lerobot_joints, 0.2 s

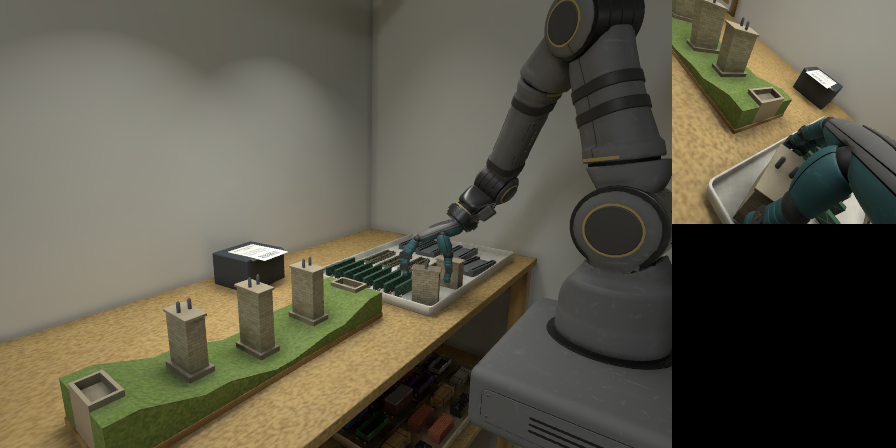R joints 8 10 -28 137 71 49 -107, 369 -62 906, -5 28 -96, 94 35 5, 66, tips 13 -1 105, 18 78 105, 3 78 105. Torso joints 539. Base. Camera 6 622 1181, 64 -74 -23, -76 -65 -1
{"j1.pos": 8.4, "j2.pos": 9.8, "j3.pos": -28.1, "j4.pos": 136.9, "j5.pos": 70.8, "j6.pos": 49.2, "j7.pos": -107.5, "grip.pos": 82, "thumb_x.pos": 12.9, "thumb_y.pos": -0.6, "thumb_z.pos": 104.7, "index_x.pos": 18.0, "index_y.pos": 78.2, "index_z.pos": 105.4, "middle_x.pos": 3.2, "middle_y.pos": 78.2, "middle_z.pos": 105.4, "t1.pos": 539.3, "forward.pos": 0.0, "left.pos": 0.0, "turn_left.pos": 0.0}

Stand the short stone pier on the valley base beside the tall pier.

{"j1.pos": 8.4, "j2.pos": 9.7, "j3.pos": -28.1, "j4.pos": 136.9, "j5.pos": 70.8, "j6.pos": 49.1, "j7.pos": -107.4, "grip.pos": 73, "thumb_x.pos": 12.9, "thumb_y.pos": 3.4, "thumb_z.pos": 104.7, "index_x.pos": 18.0, "index_y.pos": 73.2, "index_z.pos": 105.4, "middle_x.pos": 3.2, "middle_y.pos": 73.2, "middle_z.pos": 105.4, "t1.pos": 539.3, "forward.pos": -0.2, "left.pos": 0.1, "turn_left.pos": 0.0}
